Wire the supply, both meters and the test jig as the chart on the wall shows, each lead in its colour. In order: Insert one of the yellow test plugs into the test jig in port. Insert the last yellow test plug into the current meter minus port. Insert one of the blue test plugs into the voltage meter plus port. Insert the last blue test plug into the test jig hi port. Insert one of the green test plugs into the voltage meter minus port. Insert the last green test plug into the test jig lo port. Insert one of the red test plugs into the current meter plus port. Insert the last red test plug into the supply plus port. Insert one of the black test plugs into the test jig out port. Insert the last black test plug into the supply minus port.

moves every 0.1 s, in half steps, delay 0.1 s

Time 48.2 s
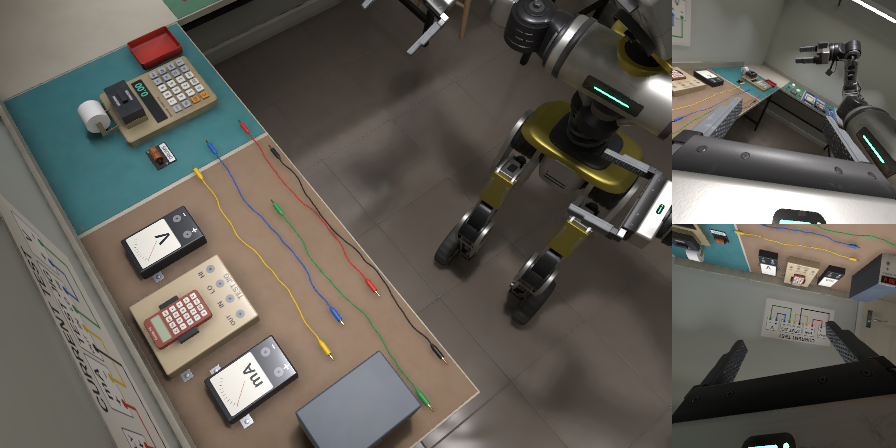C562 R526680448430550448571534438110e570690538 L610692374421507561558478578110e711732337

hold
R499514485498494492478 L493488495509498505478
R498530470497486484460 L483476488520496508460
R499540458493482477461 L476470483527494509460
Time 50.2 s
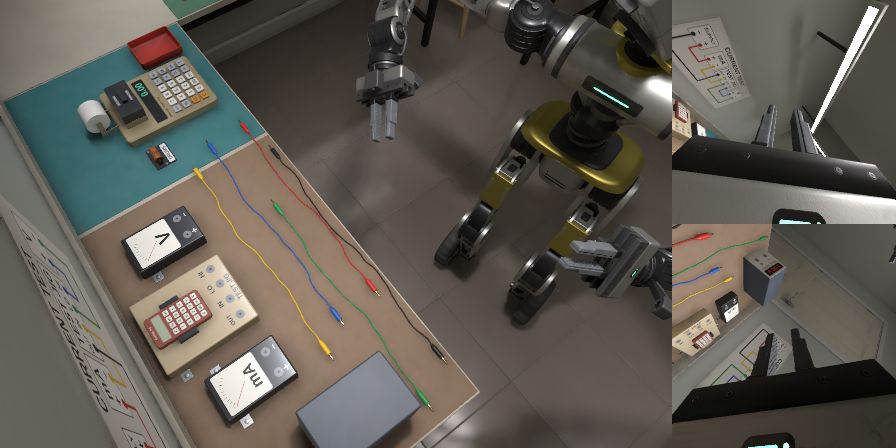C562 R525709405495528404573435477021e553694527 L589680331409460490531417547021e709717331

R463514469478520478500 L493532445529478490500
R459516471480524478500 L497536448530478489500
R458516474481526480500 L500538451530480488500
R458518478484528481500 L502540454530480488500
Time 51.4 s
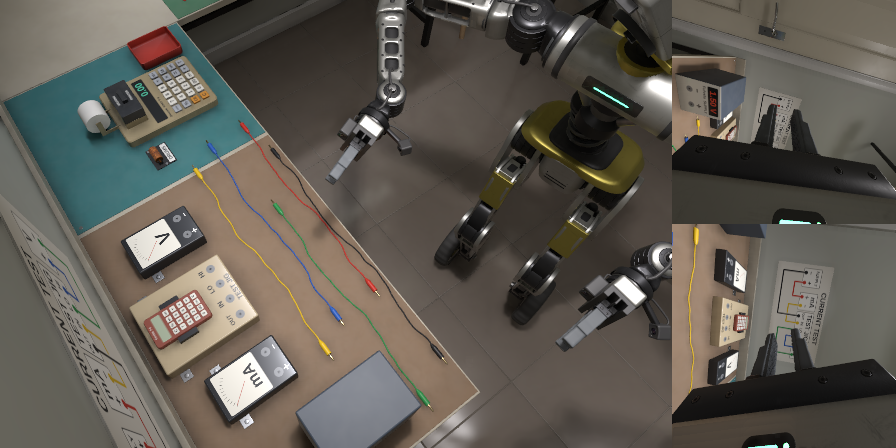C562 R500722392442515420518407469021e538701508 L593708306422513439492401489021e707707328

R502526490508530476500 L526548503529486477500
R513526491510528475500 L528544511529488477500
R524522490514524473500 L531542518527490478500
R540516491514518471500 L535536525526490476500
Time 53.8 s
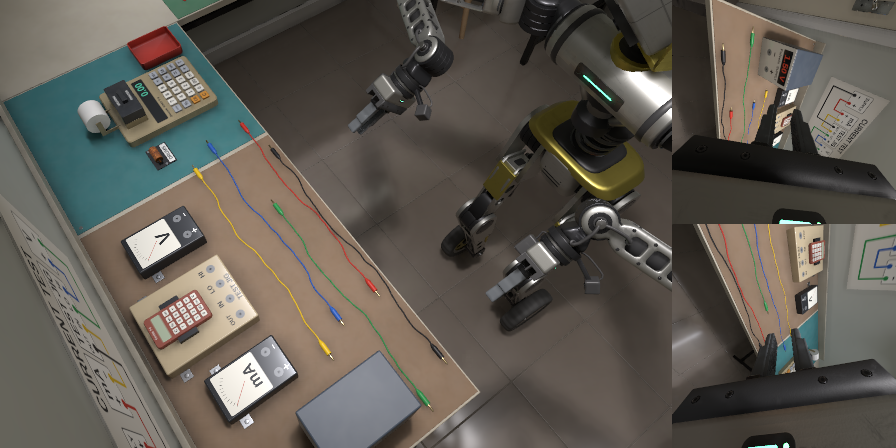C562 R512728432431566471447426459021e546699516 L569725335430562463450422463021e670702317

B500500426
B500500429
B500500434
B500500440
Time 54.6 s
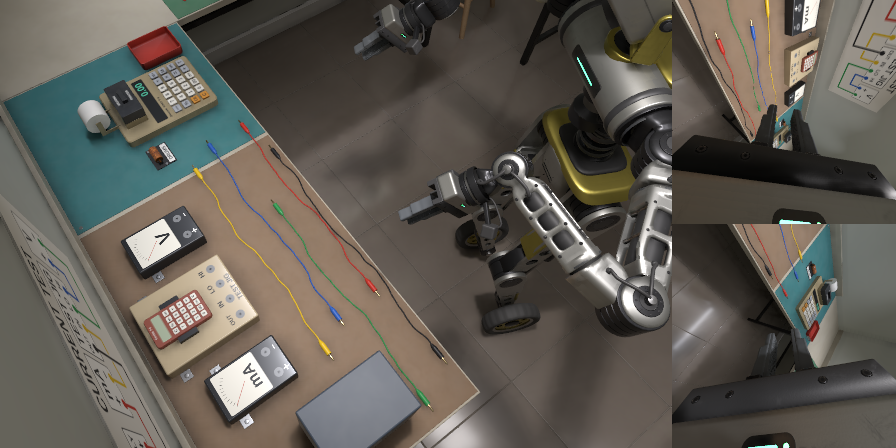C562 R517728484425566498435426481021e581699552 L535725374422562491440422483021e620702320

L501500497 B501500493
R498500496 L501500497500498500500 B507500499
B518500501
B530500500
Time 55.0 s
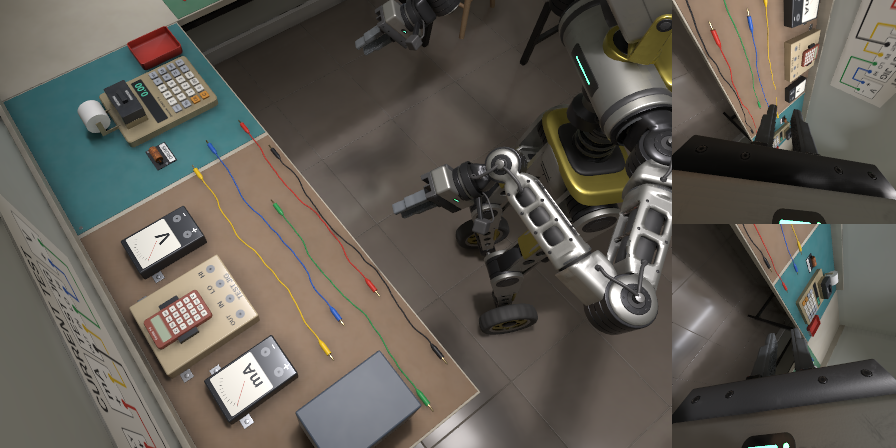C562 R516728486425566500435426482021e583699554 L532725376422562492440422484021e615702321

R496504500 B541500499
B550500499
B557500499
B561500499
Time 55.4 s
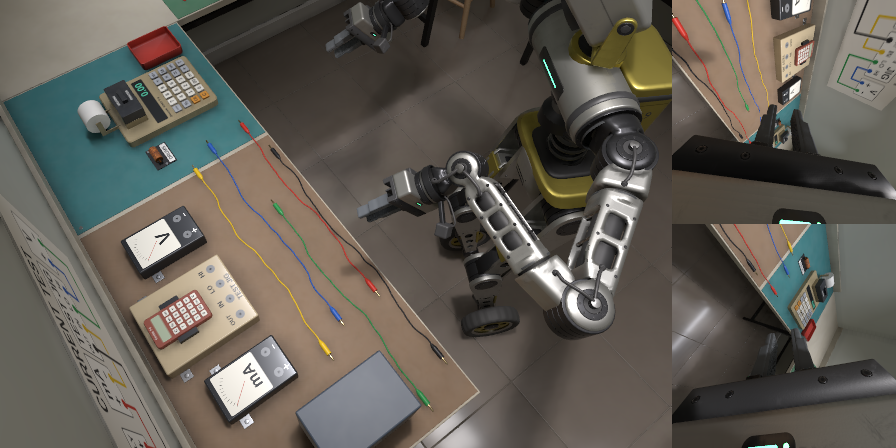C562 R497728484425566500435426483021e567699552 L512725374422562492440422484021e598702319

B563500499
B563500499
B560500498
B555500499
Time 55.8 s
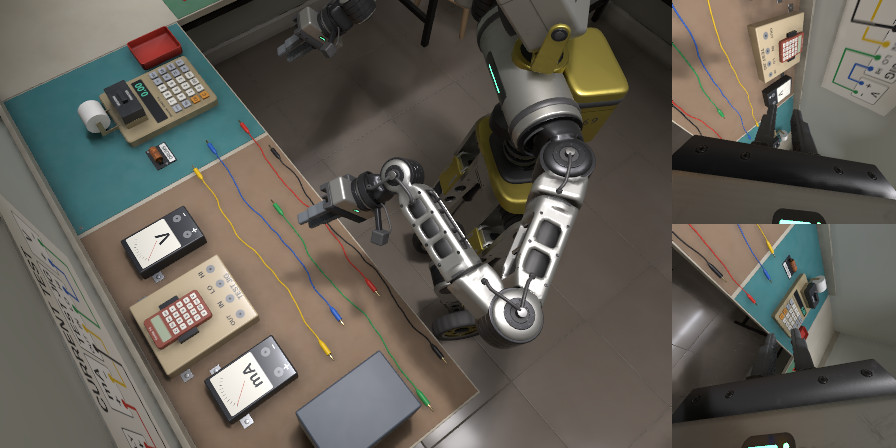C562 R469728481425566500435426483021e539699548 L484725370422562492440422484021e570702315

B547500499
B538500499
B528500499
B517500500
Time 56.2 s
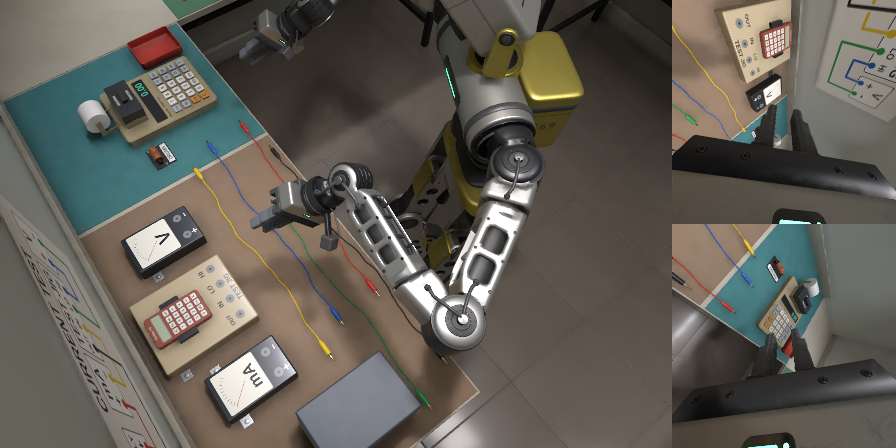C562 R450729479425566500435426483021e518699546 L464725368422562493440422485021e548702313

B506500502
B499500510
B498500524
L501500497 B500500538
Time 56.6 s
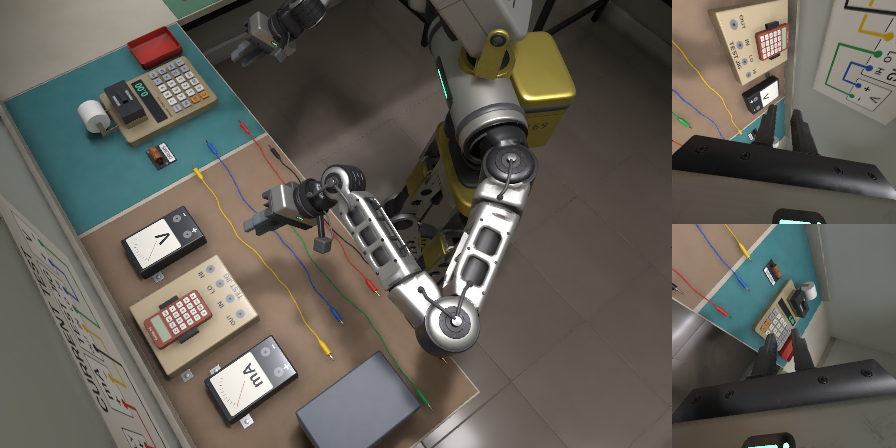C562 R447728476425566499435426482021e513699544 L463725366422562491440422483021e546702312

R498500496 L500502496 B501500551
R498500496 B501500560
B500500567
R500500500500498500500 B500500570
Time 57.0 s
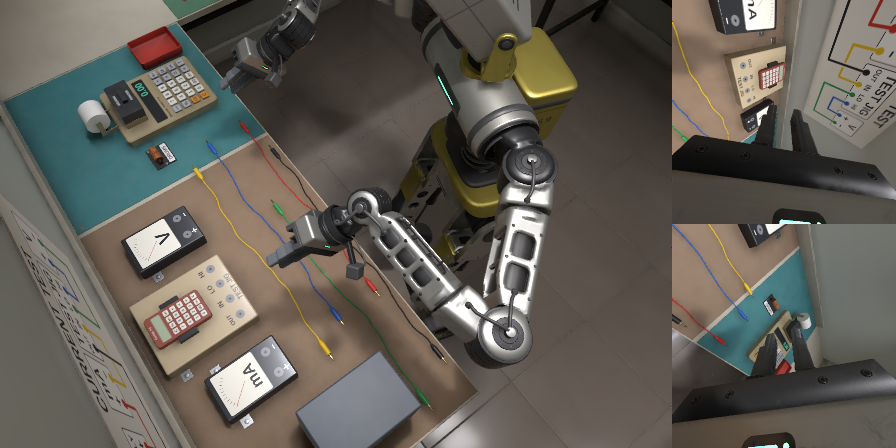C562 R442728452426566487439426471021e497699533 L477725346424562478444422474021e565702308

R500500500 B500500571
B500500567
B500500560
B500500551
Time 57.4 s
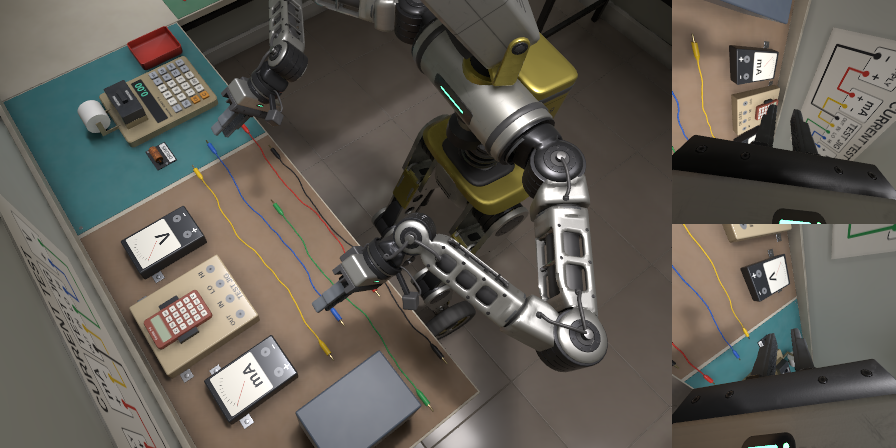C562 R441728422431566471447426458021e479699512 L498725326431562463450422462021e593702307

B500499539
B500499525
R499500503 B500500511
R500500504 L496500502
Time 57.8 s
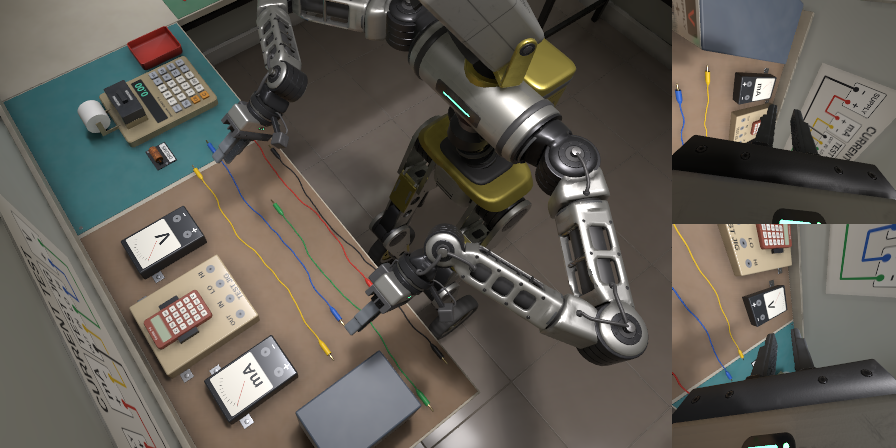C562 R443728407435566464451426453021e470699499 L510725318435562456455422457021e609702309

hold
R500500500500502500500
hold
hold
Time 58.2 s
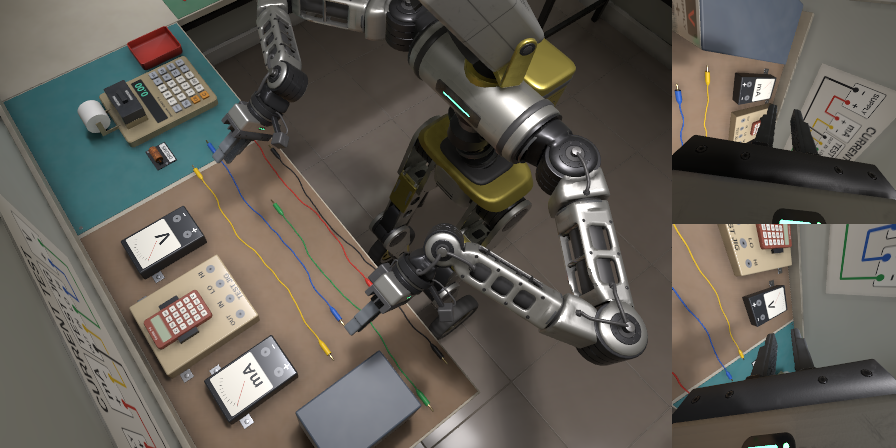C562 R444728408434566464451426454021e470699499 L509725318435562456455422457021e609702309

hold
R491512509510504502500 L499508498495496494500
R483524515520508504500 L498518496488492486500
R475532521526512503500 L496526493485490478500
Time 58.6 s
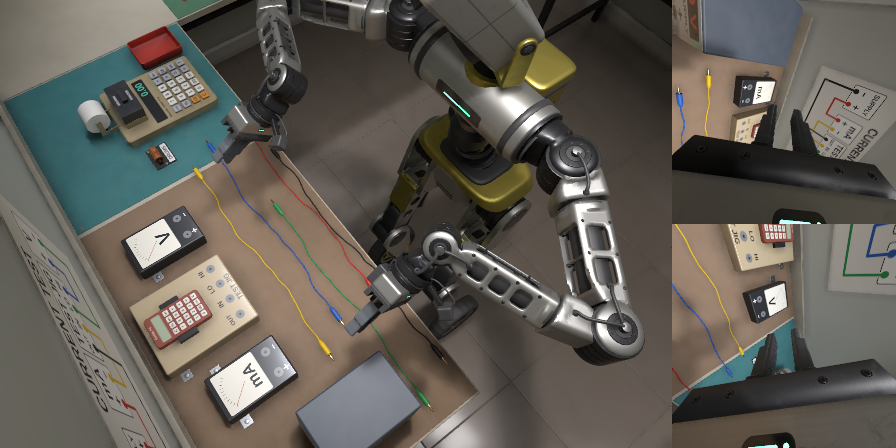C562 R442730409433567469451428451021e469699498 L510726318438563453453422459021e607702309

R472538525530514501500 L496530493483488475500
R471542528531514500500 L497532495484486472500
R471542528532514498500 L499532494485486469500
R469542528533516495500 L497534495487488469500
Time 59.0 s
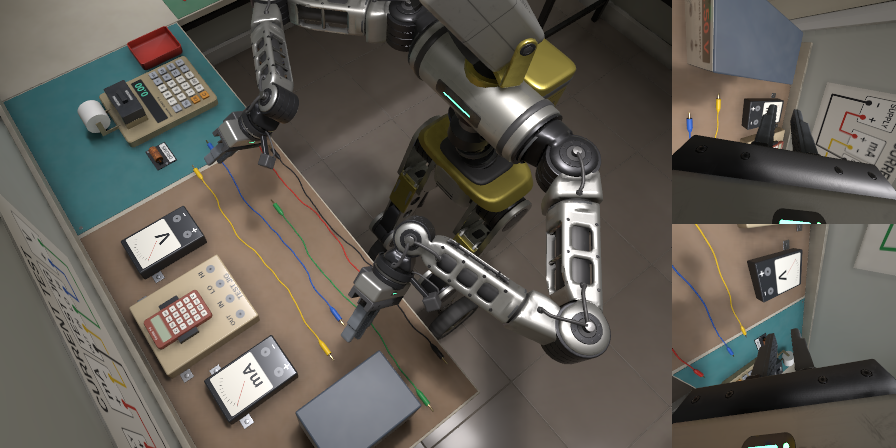C562 R436738415430571492446440441021e468700492 L509733316456567440441428463021e595703310

R469544528532516493500 L497534495491488469500
R472544529530514489500 L498534496495488467500
R472544529530514488500 L498534496497488466500
R472544529530514488500 L499536498499490467500
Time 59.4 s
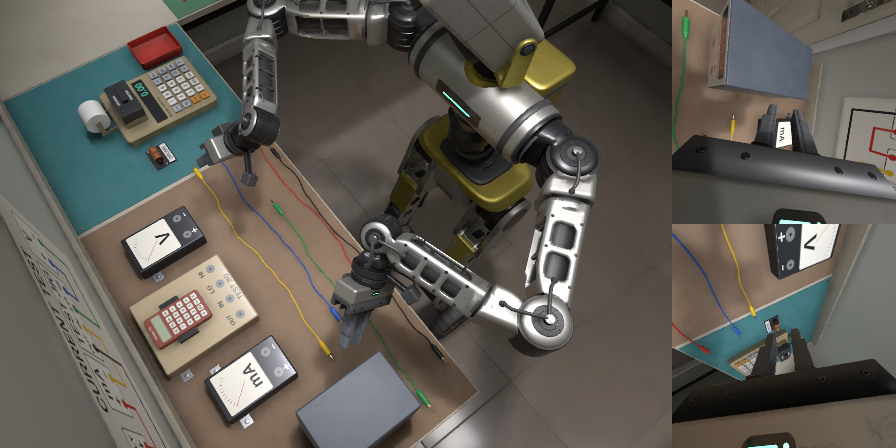C562 R429748421436575517435459436021e466702484 L508741315479571433428442461021e582703313

R474548528529512486500 L499538498504490467500e453490518
R474558528527512482500e498514461 L499538498508488467500e452484521
R476570528525514479500 L496534500509490469500e453482523
R482580522519512480500 L496538502512490470500e455486527
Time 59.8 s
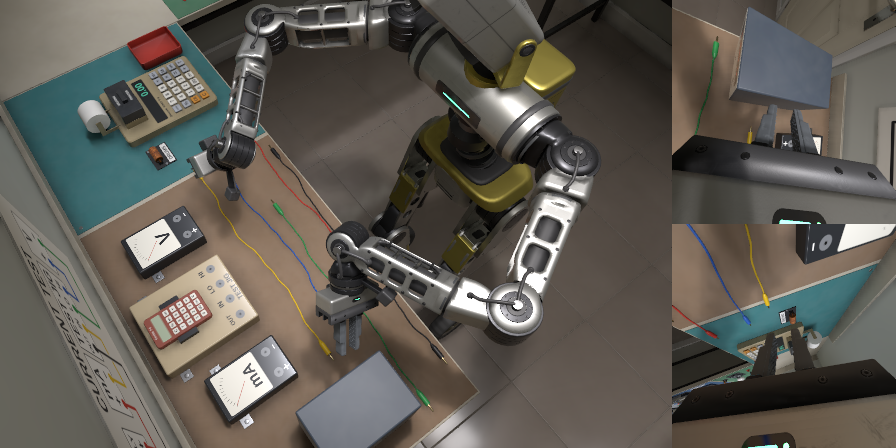C562 R423760427448575540425482436021e466705476 L508749315504576435420463453021e571702317

R489586519515510481500 L496540502516490470500e457492526
R492574515509508487500 L497540504520492472500e463496525
R495556509506504490500 L496536502520492477500e463500525
R497524504 L496528502518494482500e471494523
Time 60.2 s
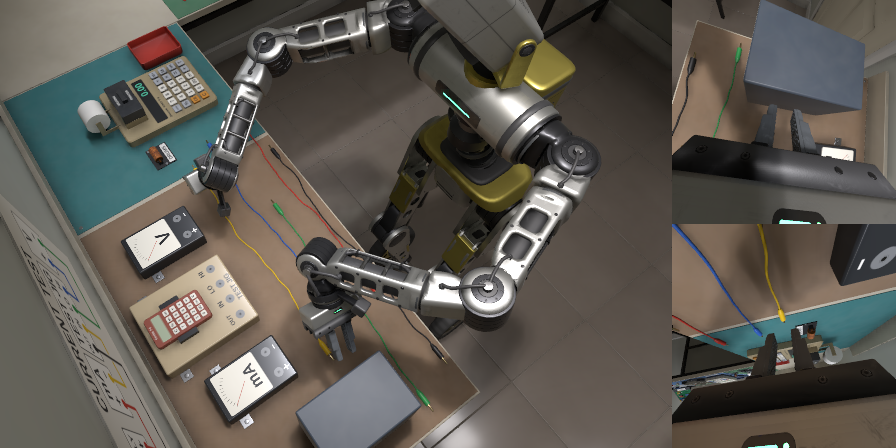C562 R421777431461577551419499441021e467713467 L507757315526580446418489444021e562700323

R503510501 L496524502513496487500
L498514501508498494500
hold
hold
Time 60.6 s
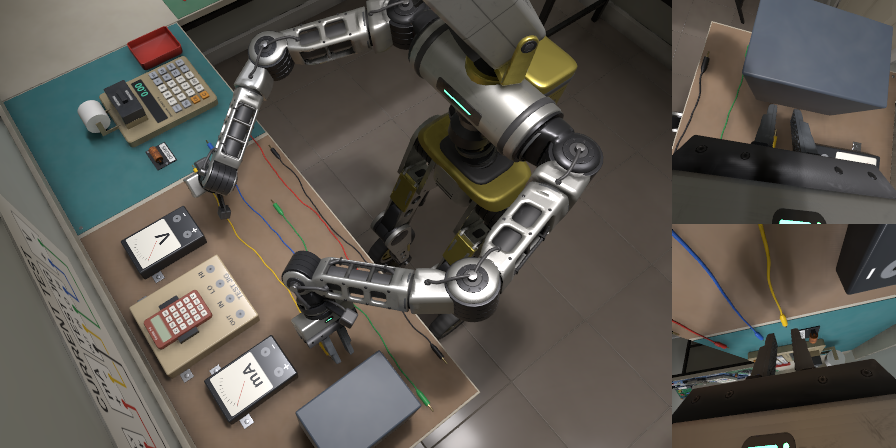C562 R421780431462577552419500441021e468713465 L507762315534582454419500441021e557701327

hold
R487516520
R474536537500502500500
R468550549
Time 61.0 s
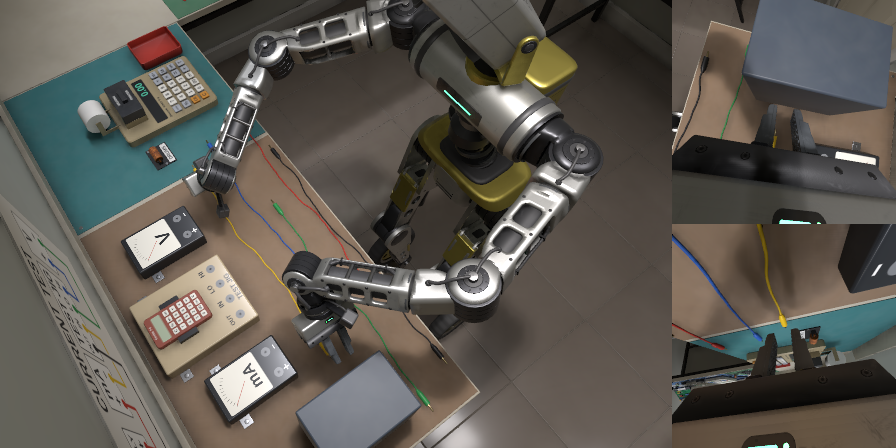C562 R419782434462577552419500441021e468714466 L507762315534582454419500441021e557701327

R468552545
R480546532 L500500500
R490534516
R496518504
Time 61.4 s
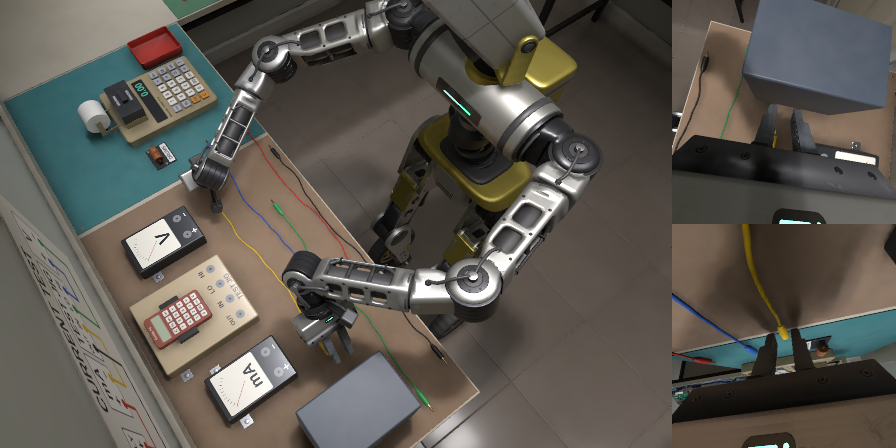C562 R414792442463577552419500442021e469719468 L507762315534582454419500441021e557701327

R498506501
R498506501500500500479
hold
hold
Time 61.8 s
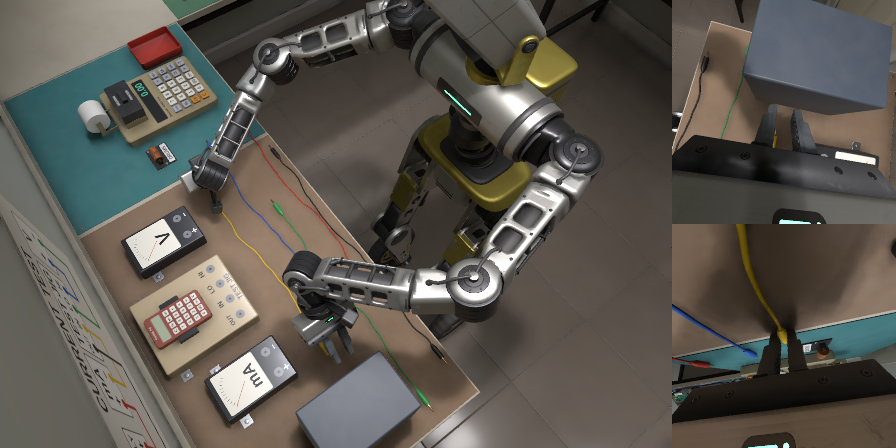C562 R413793442462576552419500442011e470720468 L507762315534582454419500441021e557701327

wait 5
R502478499498500501500
R504446494497502504500
R507418483493506512500
R515408472487508520500
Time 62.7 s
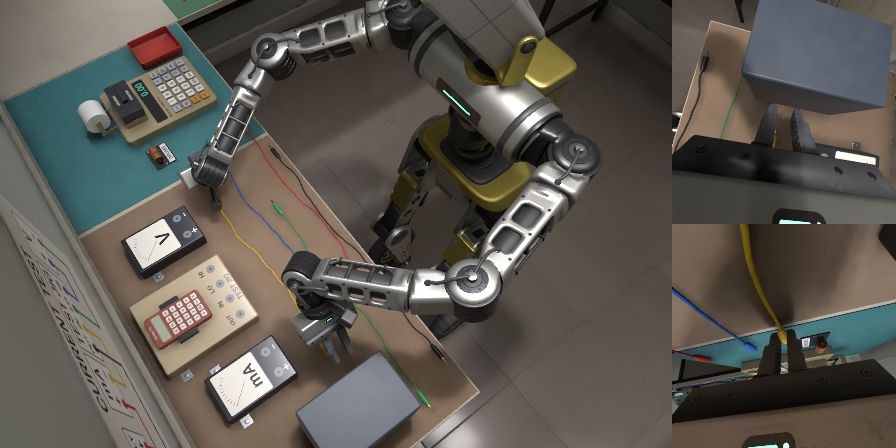C562 R413788442462576552418498442010e468717470 L506762315534582454419500441021e557701327

R521414465483510524500e491460522
R524424459478512524500
R527442455474512524500
R529458455473512522500
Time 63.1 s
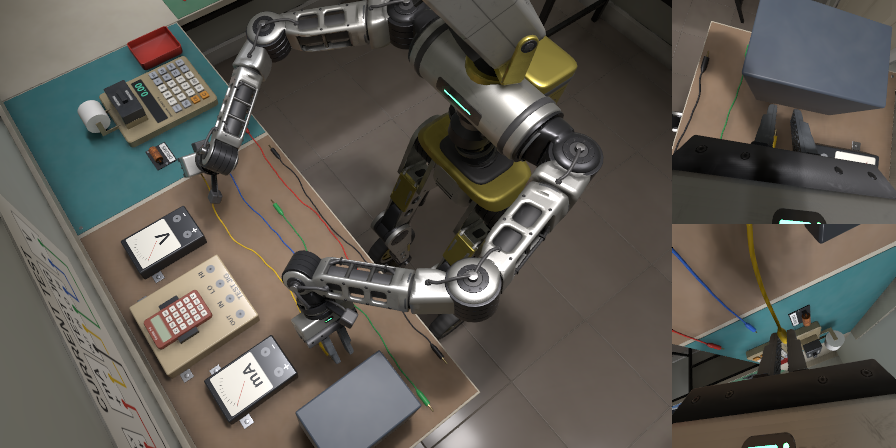C562 R418769434452576545417477450010e467709476 L507762315534582454419500441021e557700327

R530472452472512520500
R529480450469512518500
R532486451468512516500
R532490451467512514500
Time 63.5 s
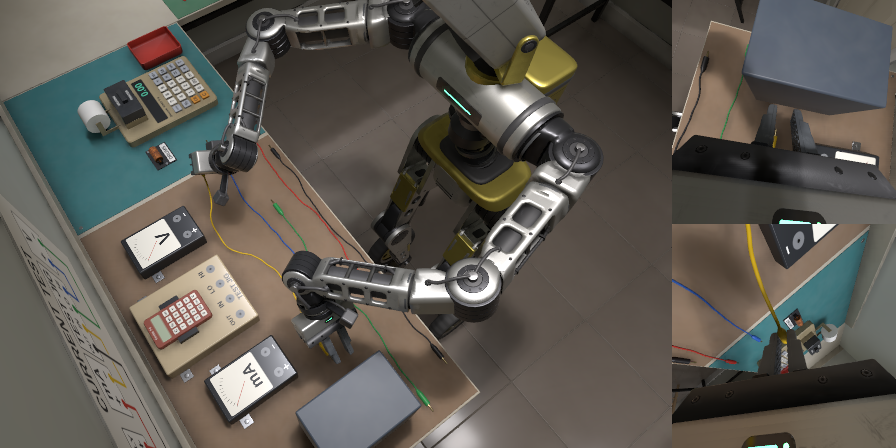C562 R424762424444576532418454466010e467708476 L507762315534582454419500441021e557701327

R531494449466510512500
R533496448465510511500e500506491
R533494450466512508500
R533494450465512506500
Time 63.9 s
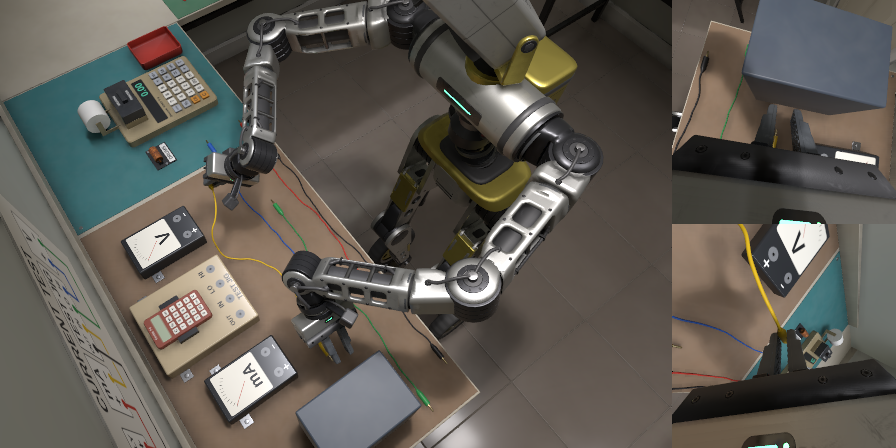C562 R432760413438577517421440487010e467710475 L507762315534582454419500441021e557701327

R533496448465512506500
R533496448464512504500
R532496451464512504500
R532494451464512504500
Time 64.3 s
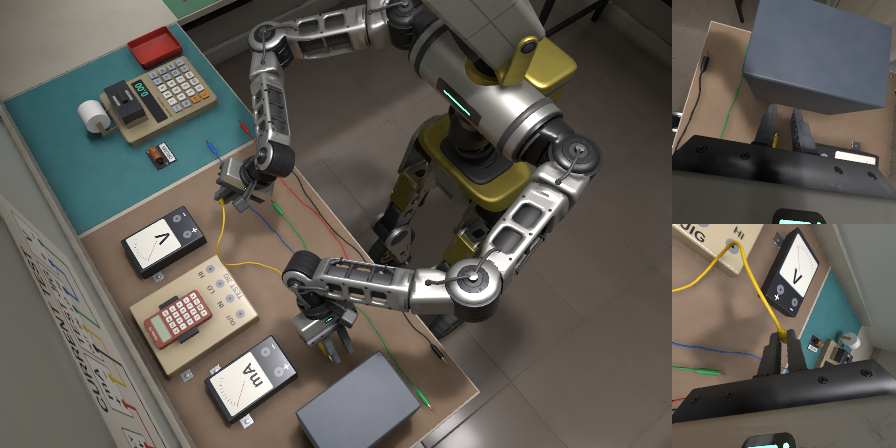C562 R439759402436577503424436511010e468714472 L507762315534582454419500441021e557701327

R533494450463510502500
R533494450462510501500
R532494451464510500500
R530494452463508498500e507516483
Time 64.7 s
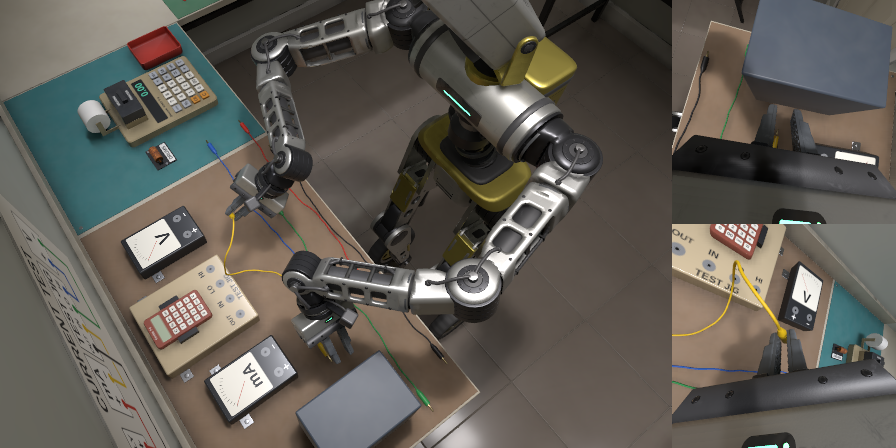C562 R446757391434574487427441535010e469718469 L507762315534582454419500441021e557701327

R529496450462508496500e508516485
R527498451464508495500
R522502449465508493500
R515506448463506489500
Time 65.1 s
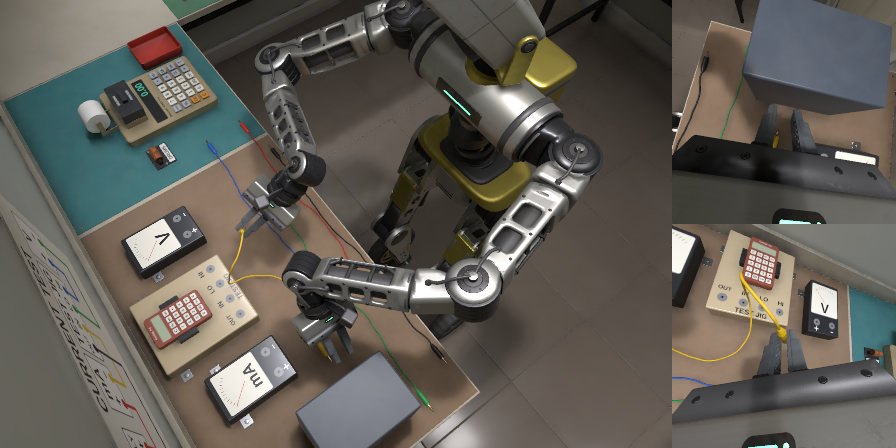C562 R453756380435570471429456555010e471723465 L507762315534582454419500441021e557701327

R506512444465506488500
R493520441466506485500
R474536435468504485500
R457548434472504485500e514518475
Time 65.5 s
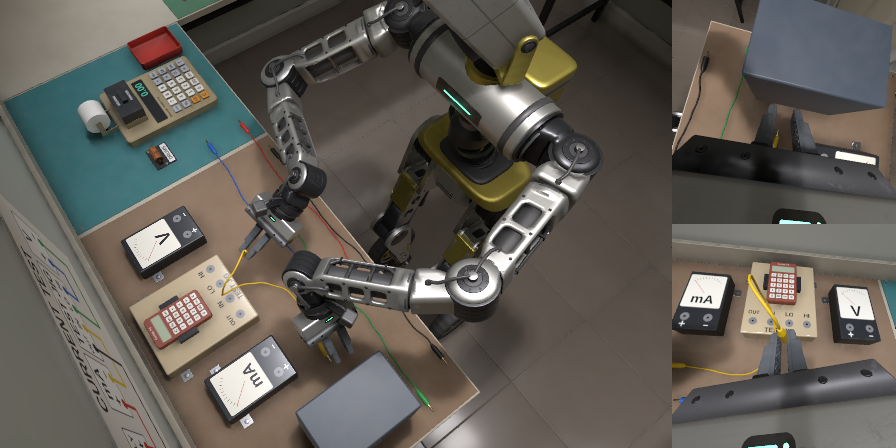C562 R454759367439567456429479567010e474729462 L507762315534582454419500441021e557701327

R453554445480502487500
R461550457486500489500
R476544474492500493500
R488532488496500497500
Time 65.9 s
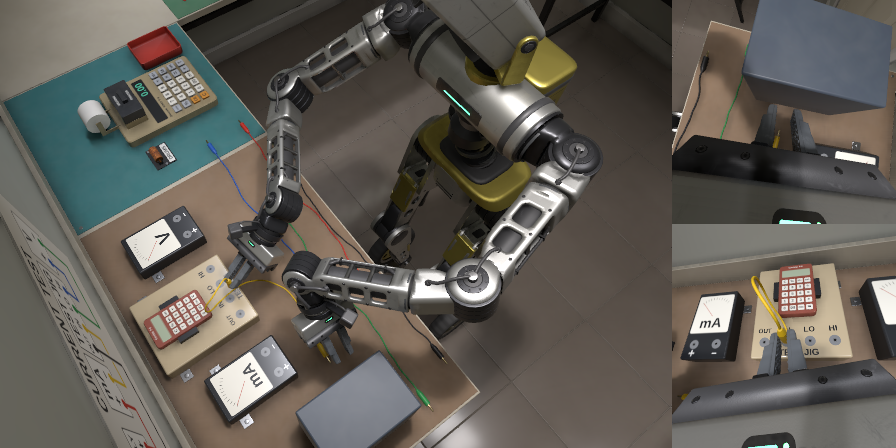C562 R445770355445565447429498571010e478733456 L507762315534582454419500441021e557701327

R495518498
hold
hold
hold
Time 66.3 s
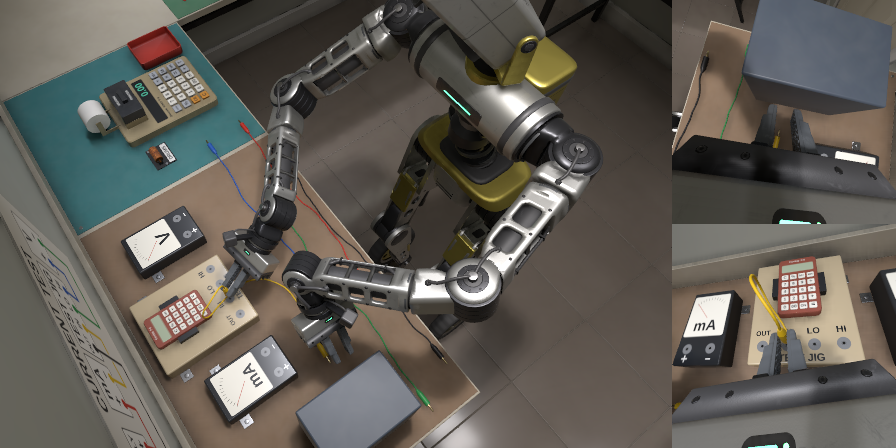C562 R444775353446564446429500571010e479734455 L507762315534582454419500441021e557701327

R500500500
R502500499497500504500
R502502499
R502508499
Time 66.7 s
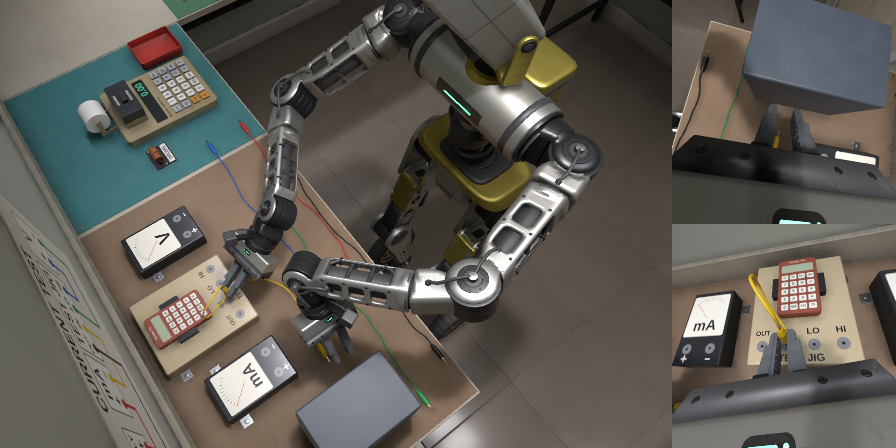C562 R444775353445564445429500571010e479735455 L507762315534582454419500441021e557701327

R500510500
R500512500
R500512500
R500512500
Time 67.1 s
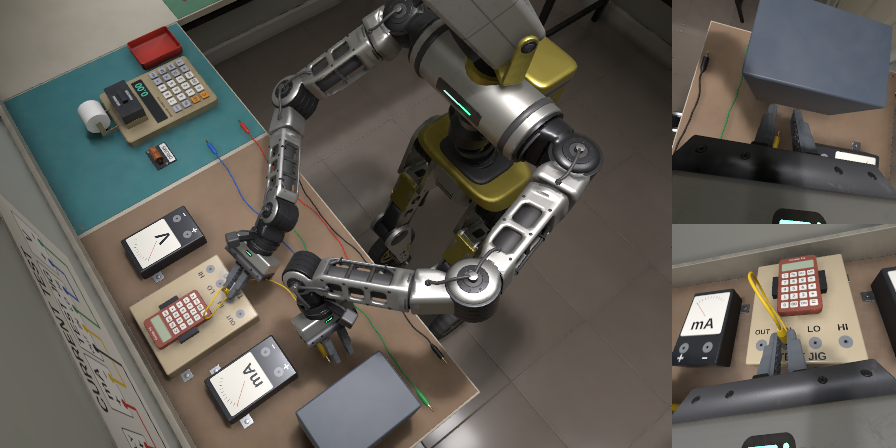C562 R444777353445563445429500571010e480736455 L507762315534582454419500441021e557701327

R500512500
R500512500
R501512502
R501514502
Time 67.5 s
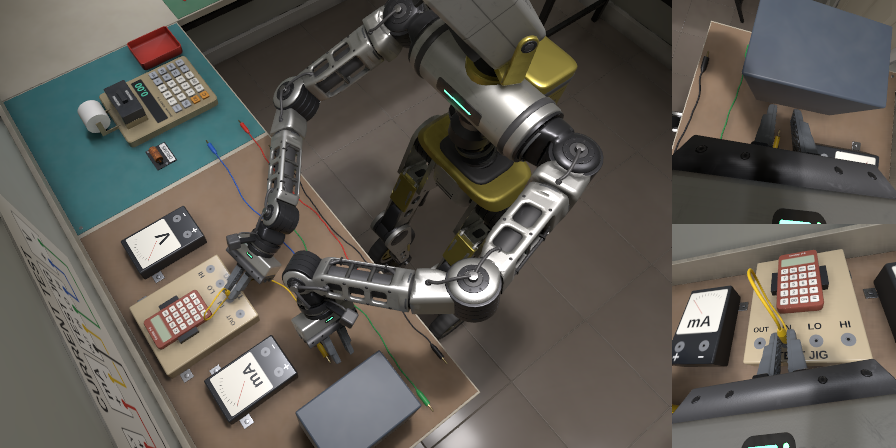C562 R444779353445563445429500571010e481737455 L507762315534582454419500441021e557701327

R501516502
R502516504
R502520504
R502524504
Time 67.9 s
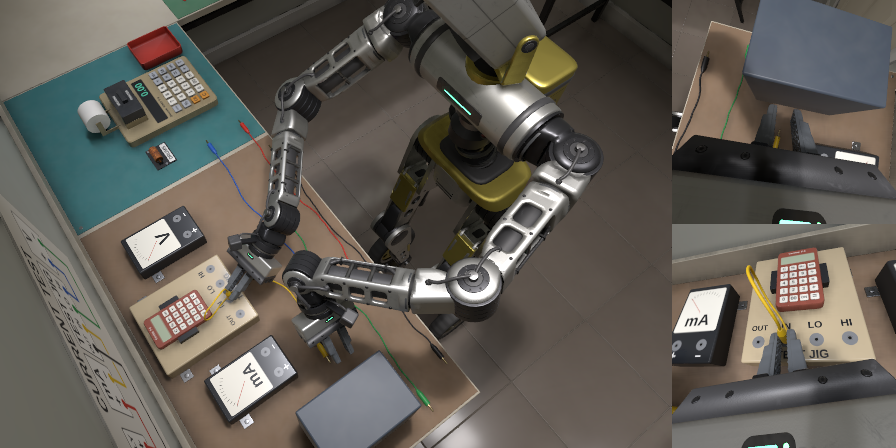C562 R444780353444562444429500571010e481737455 L507761315534582454419500441021e557701327

R503528505
R504530504
R505536506
R505540506
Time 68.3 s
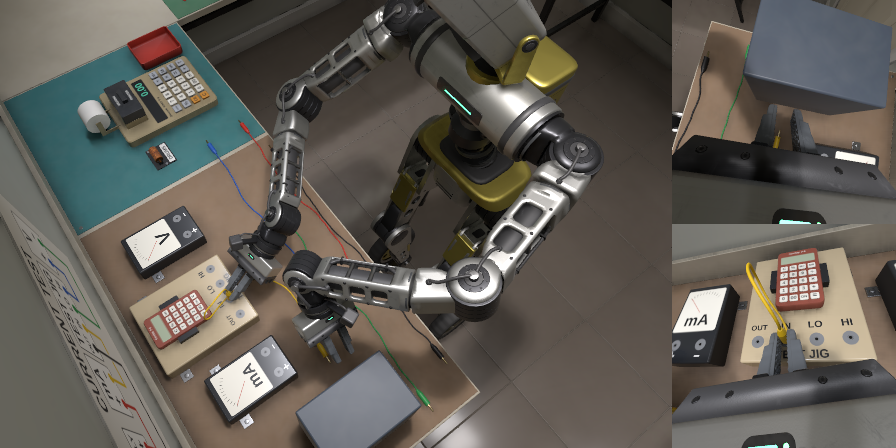C562 R444781353444561444429500571010e482738455 L507761316533582454419500441021e557701327

R506540508
R506546508
R497504499500500500500
hold
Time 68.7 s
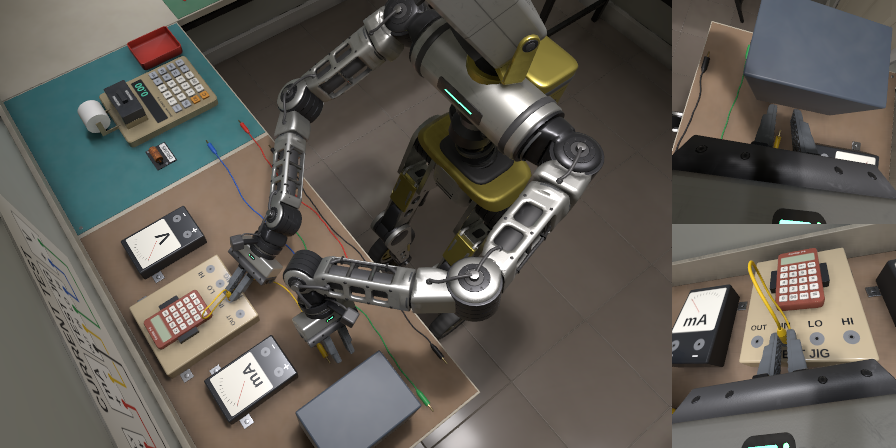C562 R444781353443559443429500571010e482739455 L507761316533582453419500441021e557701327

hold
hold
hold
hold
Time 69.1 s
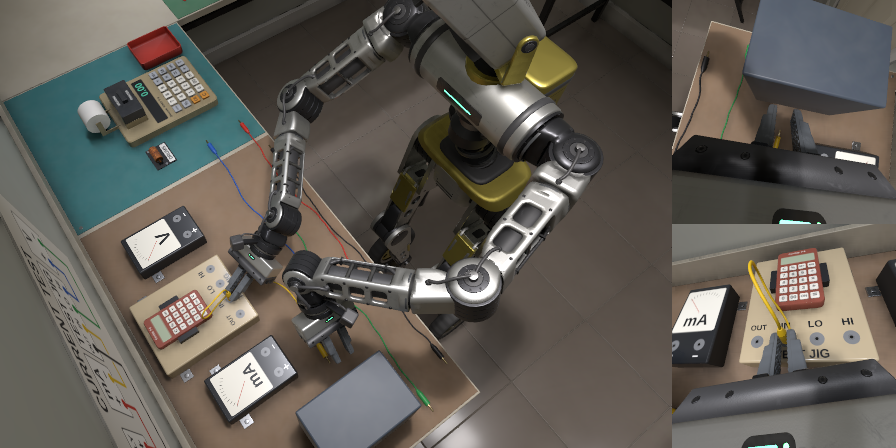C562 R444781353443560443429500571010e482739455 L507761315534582454419500441021e557701327

R500500500
hold
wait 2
R500500500500500500511
hold
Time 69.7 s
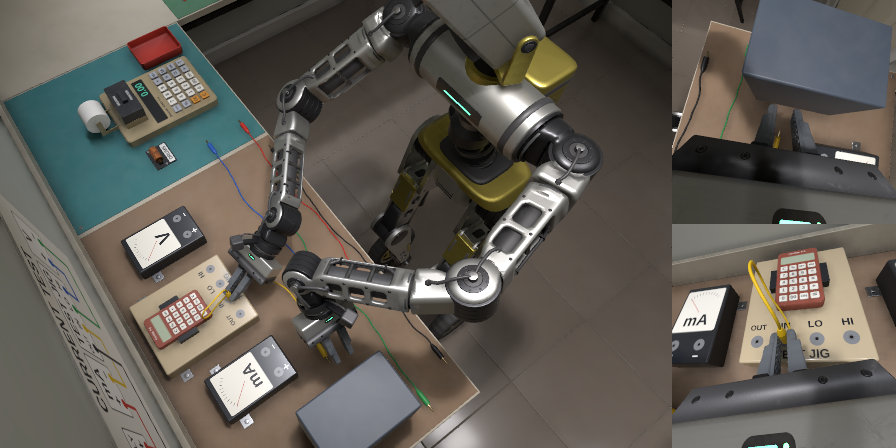C562 R444781353443560443429500571010e482739455 L507762315534582454419500441021e557701327

hold
R505494506
R518482518
R531462531503500501500
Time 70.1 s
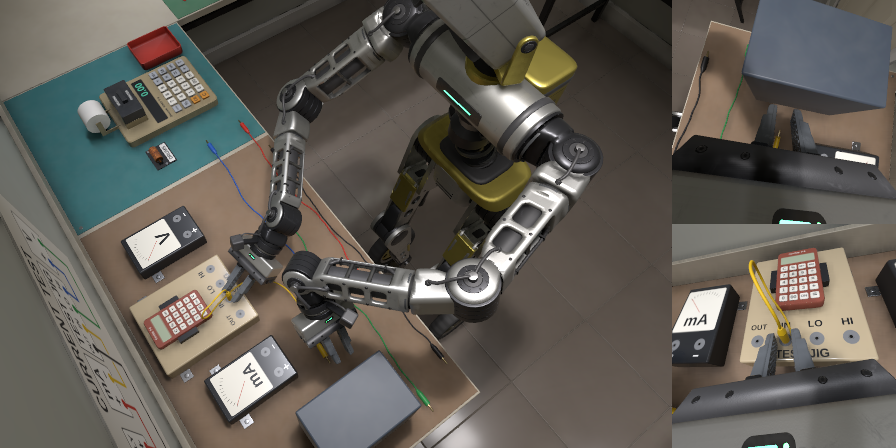C562 R445781353443560443429500571021e482739456 L507762315534582454419500441021e557701327

R540446540506500504500
R535438552512498510500 L492510511
R520438564520498514500 L478526528
R499450574526498516500e473464540 L463538547
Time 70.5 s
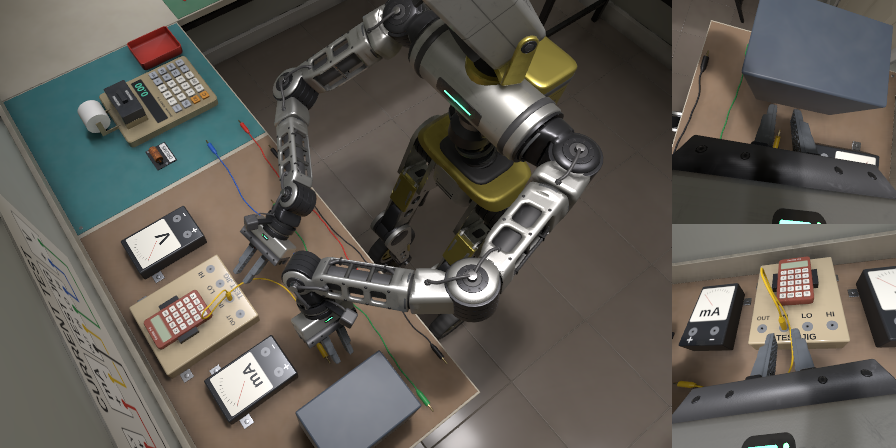C562 R452770362441560446429494570021e479738464 L506762316534582454419500441021e556701327

R482466585529498519500e474460546 L455546558
R472476592533498517500 L454550561
R468480594535498516500 L456550560
R466484595534496515500 L461544553
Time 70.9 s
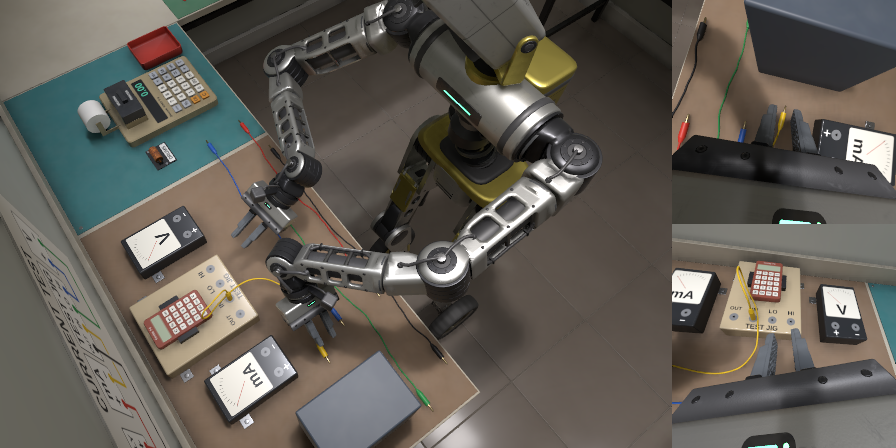C562 R449761380434562458430470565021e474730475 L497772328534582454419500441021e547708339

R466486595535496512500 L470534539
R465486595537498511500 L481520525
R465486595536496509500e498460559
R465488597537496506500e500456564
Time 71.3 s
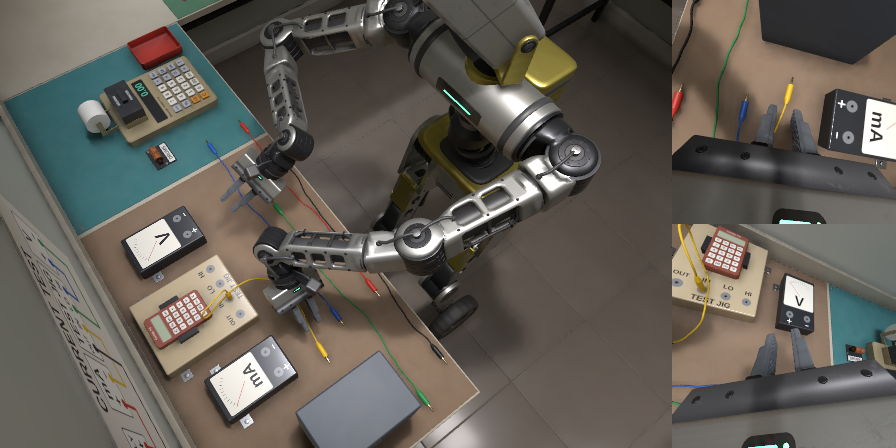C562 R442758401428564473433447552021e472723488 L490780337534582454419500441021e540713353

R465488597537496506500e506460557 L500500500
R464490598536496505500
R464490598537494502500
R465488595536494500500
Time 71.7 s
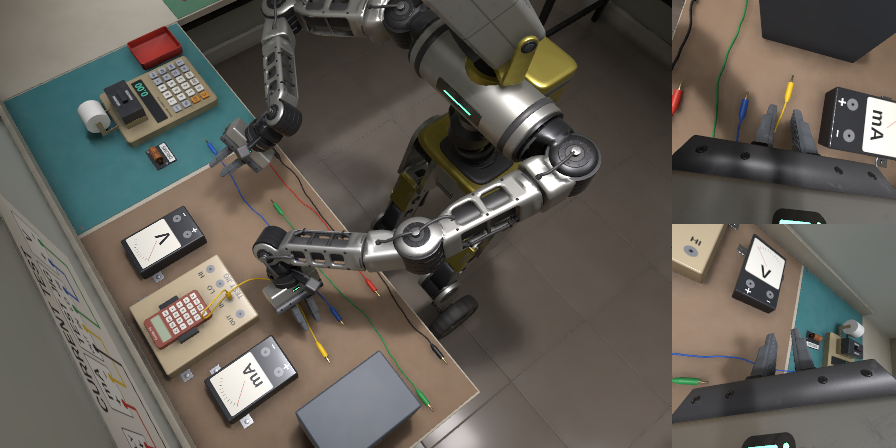C562 R434755423426566488434432533021e473714502 L490780337534582454419500441021e540713353

R466490595535496498500
R470492584530496497500
R476494565522496496500
R485496538514498497500
